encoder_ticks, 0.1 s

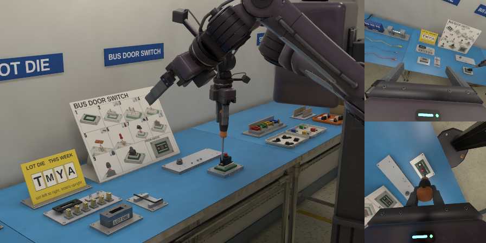R joints 104 39 -113 124 -72 1 123, 369 -131 1101, 1 0 -100, -76 65 -1, 31. L joints 113 147 -67 132 -83 34 -99, 255 463 1328, 73 -23 -64, -16 -97 16, 110. Torso joints 918. Base. Camera -199 1287 1510, 44 -86 -26, -89 -46 0
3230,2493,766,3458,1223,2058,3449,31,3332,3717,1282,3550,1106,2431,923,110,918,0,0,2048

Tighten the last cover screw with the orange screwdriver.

3229,2497,764,3455,1226,2063,3420,22,3332,3716,1283,3550,1105,2431,924,110,918,0,0,2048
